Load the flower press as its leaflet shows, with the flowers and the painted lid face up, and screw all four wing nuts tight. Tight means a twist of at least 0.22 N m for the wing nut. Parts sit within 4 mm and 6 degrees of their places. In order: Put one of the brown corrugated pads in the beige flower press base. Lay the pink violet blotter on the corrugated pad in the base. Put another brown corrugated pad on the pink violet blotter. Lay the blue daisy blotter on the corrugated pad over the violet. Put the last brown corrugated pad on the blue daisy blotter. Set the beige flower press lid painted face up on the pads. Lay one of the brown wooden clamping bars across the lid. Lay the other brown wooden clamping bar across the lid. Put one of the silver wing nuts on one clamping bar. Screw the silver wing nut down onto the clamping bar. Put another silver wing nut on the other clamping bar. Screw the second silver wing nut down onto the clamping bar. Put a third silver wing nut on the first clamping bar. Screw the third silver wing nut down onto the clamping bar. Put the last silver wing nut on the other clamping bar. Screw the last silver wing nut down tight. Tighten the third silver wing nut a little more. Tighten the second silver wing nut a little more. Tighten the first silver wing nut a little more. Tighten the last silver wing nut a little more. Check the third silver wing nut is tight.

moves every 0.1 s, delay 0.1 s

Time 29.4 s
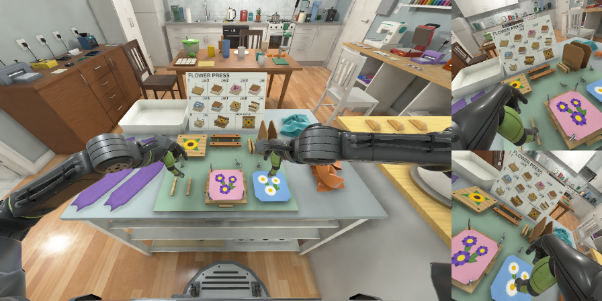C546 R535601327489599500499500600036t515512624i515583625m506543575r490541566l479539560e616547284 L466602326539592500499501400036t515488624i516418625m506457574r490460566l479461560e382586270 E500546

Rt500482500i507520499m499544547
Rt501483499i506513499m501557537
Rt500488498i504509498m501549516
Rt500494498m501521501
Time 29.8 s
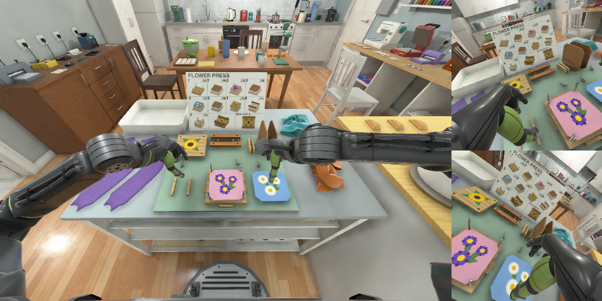C546 R535601327489599500499500600095t515490624i522603625m506597626r490541566l479539560e616547284 L466602326539592500499501400036t515488624i516418625m506457574r490460566l479461560e382586270 E500546

Ri501503499m501509499
Ri501501500
Rt500499500
Rm500501500
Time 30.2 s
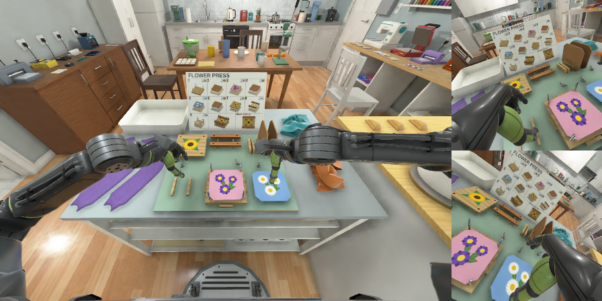C546 R535601327489599500499500600096t515488623i524606624m507606625r490541566l479539560e616547284 L466602326539592500499501400036t515488624i516418625m506457574r490460566l479461560e382586270 E500546

hold
R501498500500501500500t500511502i500492501m500494500 L498499499
R501491504500504500500t500512501i500486501m500488500 L490498499
R501484509500509501500t500513501i500487500m500488500 L479496499500500501500
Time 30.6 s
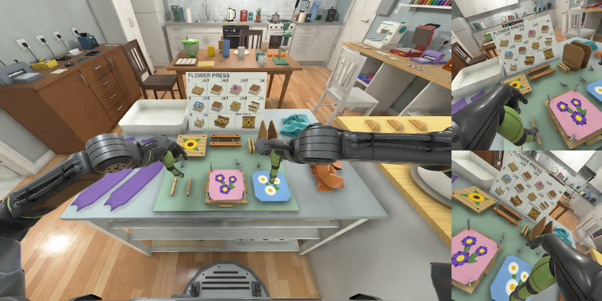C546 R535600328489599500501500600088t515496625i524597626m507600625r490541566l479539560e615546284 L464602326539592500499501400036t515488624i516418625m506457574r490460566l479461560e381585269 E500546

R502487517500516501500t500511500i500489500m500488500 L467494499500500502500
R503494525500522500500t500512500i500488500m500488500 L459493500500499502500
R504498533500528500500t500512500i500487500m500488500e476493523 L458493500499499502500
R506499539501533501500t500511500i500488500m500488500e471495525 L462494500499500502500
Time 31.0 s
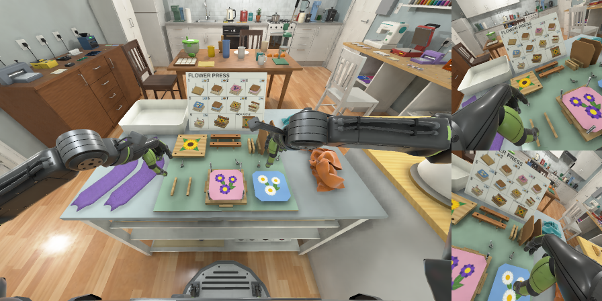C546 R537597339489599503532500595058t515510624i524581625m507584625r490541566l479539560e608543292 L448600327536593500500500400036t515488624i516418625m506457574r490460566l479461560e372575256 E500546

R507499543501536501500t500510500i500488500m500488500e467497526 L471494499500500502500
R507499544500538501500t500509500i500489500m500488500e461499527 L480496499
R507498545500539500500t500509500i500495500m500490500e458501526 L489497499
R506498544501538500500t500508500i500496500m500495500e455503524
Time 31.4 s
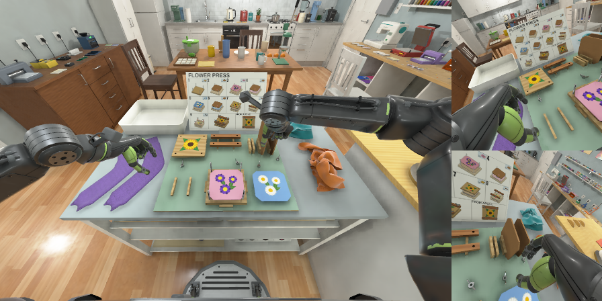C546 R539596359491599509578501563032t515522625i524568625m507570625r490541566l479539560e593543303 L439598327534594500500500400036t515488624i516418625m506457574r490460566l479461560e369567248 E500546

R506499541501536500500t500504500m500497500e454505521
R506500536501532501500t500500499e456506517
R505499530501527501500t501505499i500496499m500496499r500500499l500500499
R505499524501522500500t501500500i500499500m499500500r500499500l500499500
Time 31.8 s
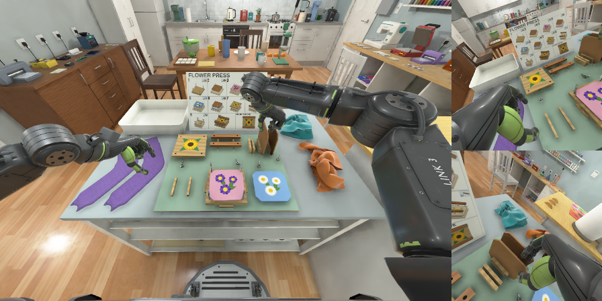C546 R541596375495599513598503519025t515526624i524566625m507566625r490541566l479539560e574545310 L439598326534594500500500400036t515488624i516418625m506457574r490460566l479461560e369567248 E500546

R504498518501516500500t500505499i500498499m500498499l500500499
R503498512501511500500t500499500i500502500m500501500r500500501l500500501
R502499505
Rm500501501
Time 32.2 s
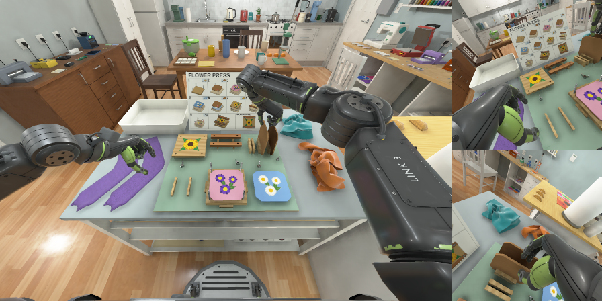C546 R542596381497599514600503502023t515528624i524566625m506566625r490540566l479539560e564547312 L439598326534594500500500400036t515488624i516418625m506457574r490460566l479461560e369567248 E500546

R502499499
R502499499500500500500
hold
hold
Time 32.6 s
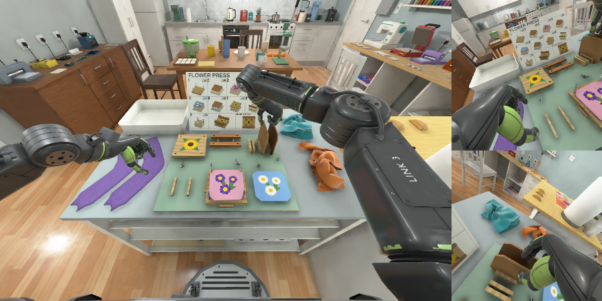C546 R542596381497599514600502502024t515527624i524566625m506566625r490540566l479539560e564547312 L439598326534594500500500400036t515488624i516418625m506457574r490460566l479461560e369567248 E500546

R501508500
R501518500501501501500
R501522499
R501520499t500504501i500497501m500495500
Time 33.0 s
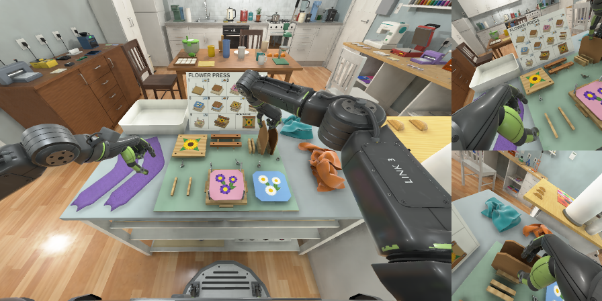C546 R542603381497599514600503501024t515527624i524566625m506566625r490540566l479539560e564551312 L439598326534594500500500400036t515488624i516418625m506457574r490460566l479461560e369567248 E500546

R501511499
Rt500504500i500495500m500495500
Rt500505500i500493500m500495500
Rt500505500i500494500m500495500
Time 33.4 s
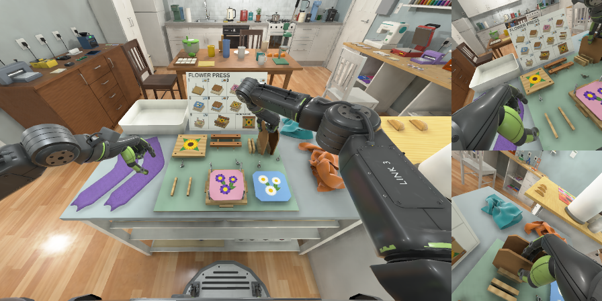C546 R542606381497599514600503501016t515531624i524562626m506561625r490540566l479539560e564552312 L439598326534594500500500400036t515488624i516418625m506457574r490460566l479461560e369567248 E500546

R501499499i500494500m500494500
Rt500505500i500493500m500494500
Rt500505500i500493500m500494500
R501497499t499506499
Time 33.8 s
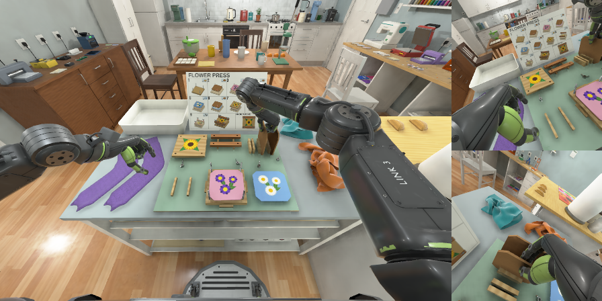C546 R542606381497599515600503501003t515536625i524554626m506554626r490540566l479539560e564552312 L439598326534594500500500400036t515488624i516418625m506457574r490460566l479461560e369567248 E500546

R501485499t500506498i499497498m500497498r500500499l500500499
R501471498t501512495i498495497m499496496r500500497l500500497
R500464496500500503500t502516494i498494497m499493496l501500497e504479497
R499466493500500508500i498493497r500500497
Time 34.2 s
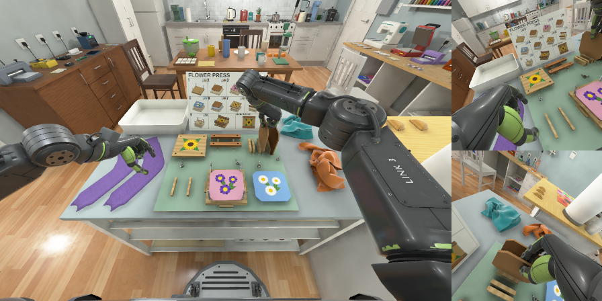C546 R542596381495599515600505501000t515538624i524553626m506553625r490540564l479539558e565547312 L439598326534594500500500400036t515488624i516418625m506457574r490460566l479461560e369567248 E500546

R498477487500500515500i498492497r500500497l501501497
R496490482500500522500
R495497479500500527500r500500497l500500498
R493498476499499530500m499493496r499500497l500500498
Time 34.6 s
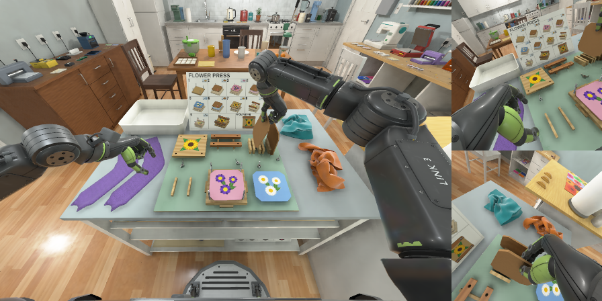C546 R539590374467593515594534501000t515538624i524553626m506553626r491540561l479540555e580546308 L439599326534594500500500400036t515488624i516418625m506457574r490460566l479461560e369567248 E500546

R492498475499499531500e545514483
R490499473500500530500r500501497l500501498
R486504467500500527500
R482509460499499523500
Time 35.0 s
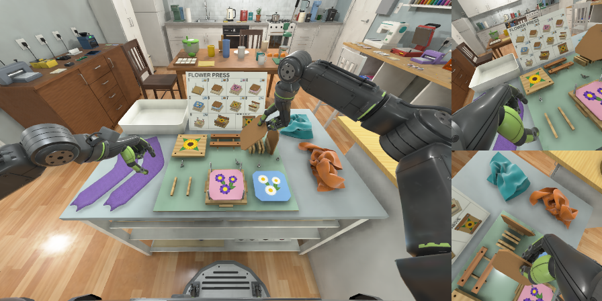C546 R533588364434574514575566501000t515538624i524553626m505553625r490541558l479540553e594550303 L439598327534594500500500400036t515488624i516418625m506457574r490460566l479461560e369567248 E500546

R479514456499499520500t501514495r499501499l500501499
R477516454499500518500
R477516453499500517500
R477516454500500517500r500501499
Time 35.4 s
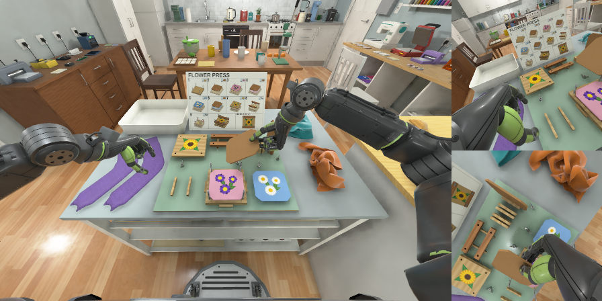C546 R523593346416553513553585501000t515538624i524553626m505553625r490542557l478541552e607561294 L438598327534594500500500400036t515488624i516418625m506457574r490460566l479461560e369567248 E500546

R478516456500499517500e519518477
R480515460499499515500
R486517471499500511500
R492518484500500506500
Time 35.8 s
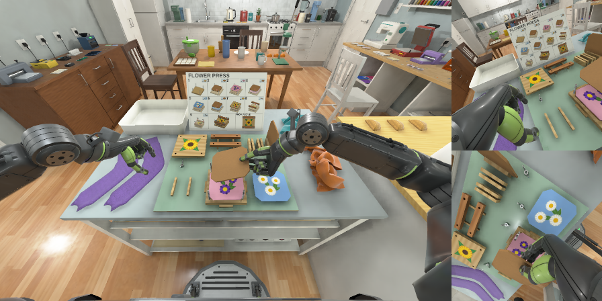C546 R514600329407533513533594500000t515538624i524553626m505553625r490542556l478542551e615569285 L438598327534594500500500400036t515488624i516418625m506457574r490460566l479461560e369567248 E500546

R497511493
R499504497
hold
hold
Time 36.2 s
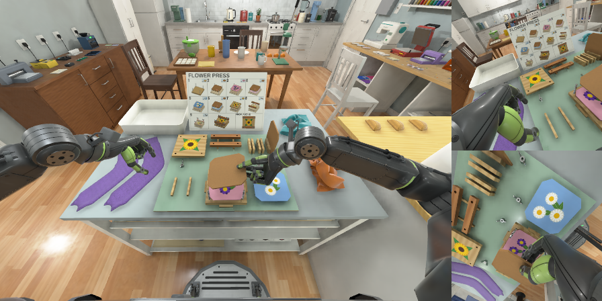C546 R513604326405530513530595500000t515538624i524553626m505553625r490542556l478542551e616573282 L438599327534594500500500400036t515488624i516418625m506457574r490460566l479461560e369567248 E500546

R501506500499499501500
R501513500499498501500
R501518500
R500519499
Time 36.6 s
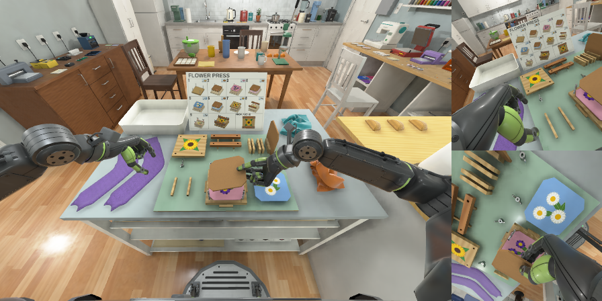C546 R513609326405529511529596500000t515538624i524553626m505553625r490542556l478542551e616575282 L439599327534594500500500400036t515488624i516418625m506457574r490460566l479461560e369567248 E500546

R500520499
R500519499500500498500
R501517499500500495500
R500513499501500494500t501511497i499494498m500495498
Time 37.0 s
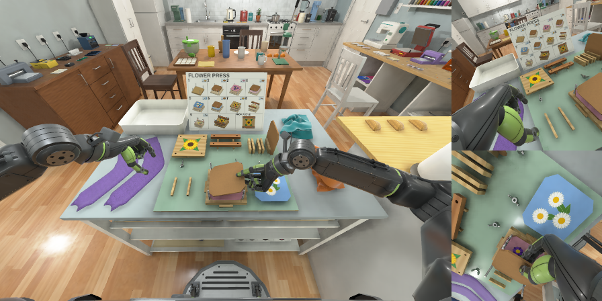C546 R513617326406531511531595500000t515538624i524553626m505553625r490542556l478542551e615578281 L438599327534594500500500400036t515488624i516418625m506457574r490460566l479461560e369567248 E500546

R500507499500500496500t500504499i500498499m500498499
R501501499500500498500t500499500i500501500m500501500
R501499499t500497500i500503500m500503500
Rt500495500i500505500m500505500
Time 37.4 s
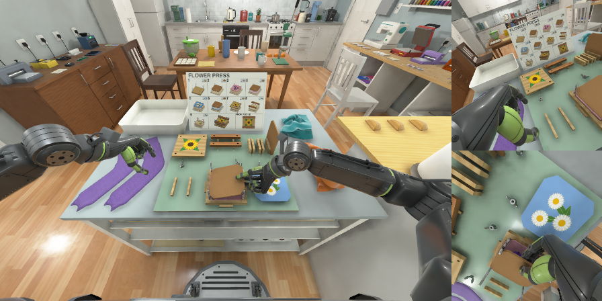C546 R513620326407536511536593500004t515536625i524555626m506555626r490542556l478542551e614579283 L439599327534594500500500400036t515488624i516418625m506457574r490460566l479461560e369567248 E500546

Rt500494500i499508500m500507500r500500503l500499502
Rt500498500i500505500m500505500r500499504l501498505
Rr500498507
R501499499500500499500m501500500l500499502
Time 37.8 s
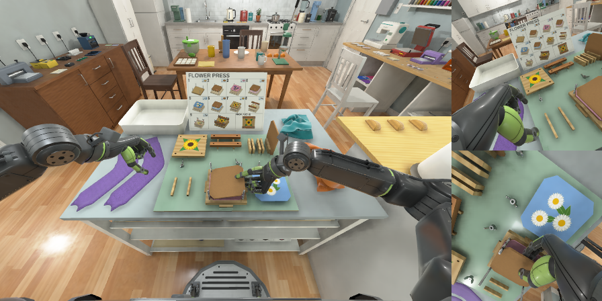C546 R513620326407536511536593500014t515531625i524561626m506561626r490541560l479540555e614579283 L438599327534594500500500400036t515488624i516418625m506457574r490460566l479461560e369567248 E500546

R503500499500500495500t500501500r500500503l500500502
R506502499500500490500r500500502
R508503499500500488500r500500502
R510503499500500487500r500500502l500500502
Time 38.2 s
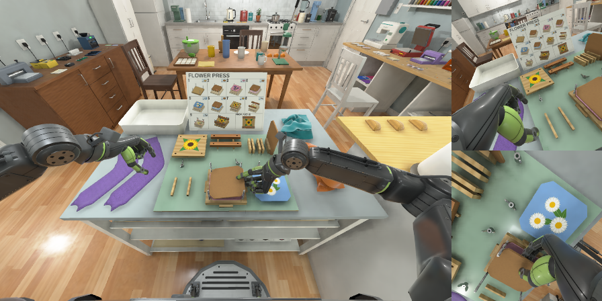C546 R514621326411545511545589500013t515533625i524561626m507561626r490540564l478540557e613578284 L438599327534594500500500400036t515488624i516418625m506457574r490460566l479461560e369567248 E500546

R513501499500500489500
R514497499501500491500r500500501e501489503
R515486499501500494500
R513476500501499497500
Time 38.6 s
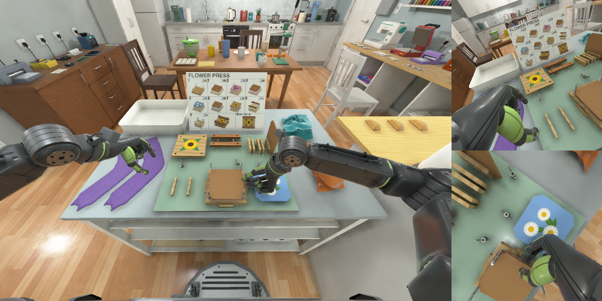C546 R521620326420558511559581501013t515533625i524561626m507561626r490540566l478539559e612573287 L439599327534594500500500400036t515488624i516418625m506457574r490460566l479461560e369567248 E500546

R511476500502494496500
R508481500505487493500
R506482501508481490500
R506481501510478488500
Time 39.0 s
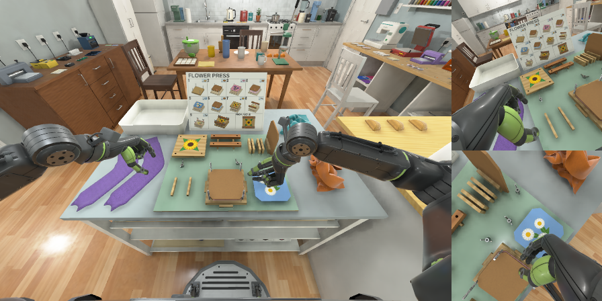C546 R525612326425566502565574518013t515533625i524561626m507561626r490540566l478539559e613567288 L438599327534594500500500400036t515488624i516418625m506457574r490460566l479461560e369567248 E500546

R507480501511476487500
R508480500511476487500
R507482500509478488500
R505485500508482490500
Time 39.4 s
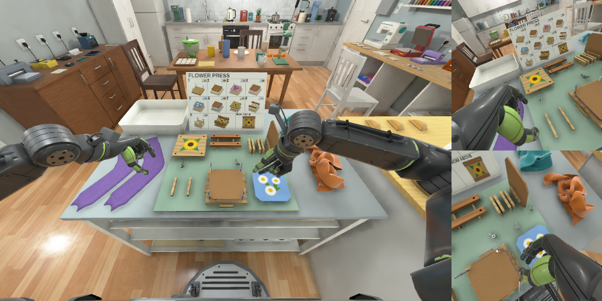C546 R529604327440579490565556551013t515533625i524561626m507561626r490540566l478539559e612561290 L439599327534594500500500400036t515488624i516418625m506457574r490460566l479461560e369567248 E500546

R503490500506487493500
R503493499504491495500
R502496499
hold
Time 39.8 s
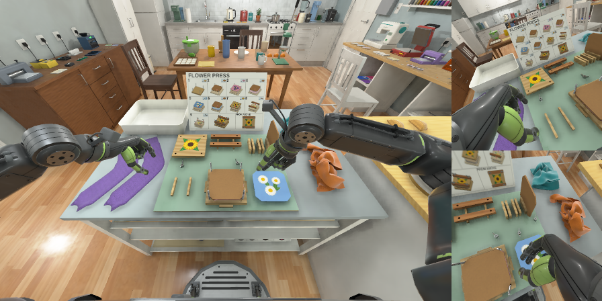C546 R530601327448585487561547564013t515533625i524561626m507561626r490540566l478539559e611559290 L439599327534594500500500400036t515488624i516418625m506457574r490460566l479461560e369567248 E500546

R501499499500500500500
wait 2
Rt500495501i500506501m499497497
Rt499482503i498521503m498487485
Rt500467501i495535501m499482467
Rt501462497i495535497m501489459
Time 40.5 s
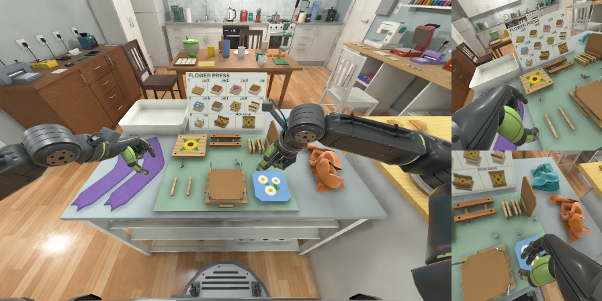C546 R530601327448585487561547564020t515527626i524569627m505555620r490540566l478539559e611559290 L439599327534594500500500400036t515488624i516418625m506457574r490460566l479461560e369567248 E500546

Rt501472496i495524495m501498468
Ri495511497m501501483
Rm500500493
Ri498502499
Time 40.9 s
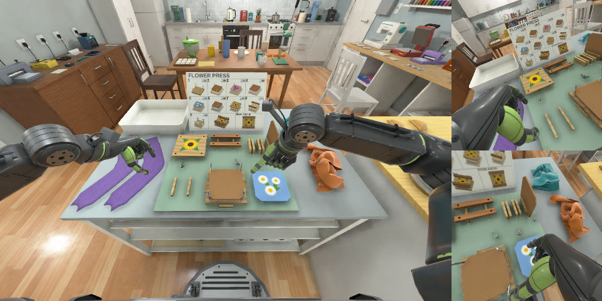C546 R530601327448585487561547564071t515489623i517604624m506544576r490540566l478539559e611559290 L439599327534594500500500400036t515488624i516418625m506457574r490460566l479461560e369567248 E500546

hold
hold
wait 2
R507499499503496499500t500511501i500488502
R514500499506491499500t500516501i500483501e515497485
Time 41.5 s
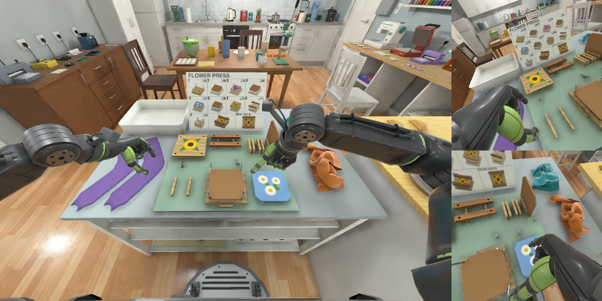C546 R530601327449585487561547564071t515488623i515605624m506544575r490540566l478539559e612559289 L439599327534594500500500400036t515488624i516418625m506457574r490460566l479461560e369567248 E500546

R521501499509487499500t500514501i500485501
R527501499512483498500t500511500i500488500 L503499499
R534502499514479497500t500506500i500494500 L515500499500500502500e506511515
R540504499516476497500t500505500i500495500 L530502499500500503500e513522531
